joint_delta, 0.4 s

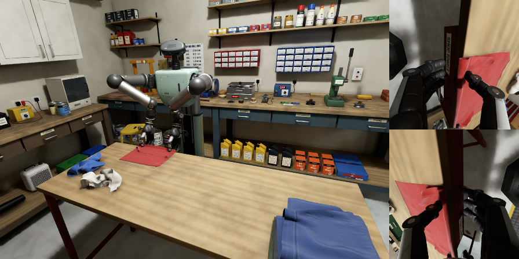R joints 102 10 -129 133 -69 -41 31, 419 -93 842, 49 1 -87, -87 -1 -49, 39, tips 0 -31 145, 23 26 147, 0 26 147, -23 26 147. L joints 99 20 -128 136 -71 -45 25, 419 129 843, 50 -1 -87, 87 1 50, 37, tips 0 29 145, 23 -26 147, 0 -26 147, -23 -26 147. Torso joints 717. Base. Camera 1435 801 1463, -83 -41 -37, -42 91 -5

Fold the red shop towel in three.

R503508502496506505485488t500507500i500495500m500495500r500495500 L504506504497504507488487t500490498i500506499m500506499r500505499 B500500500
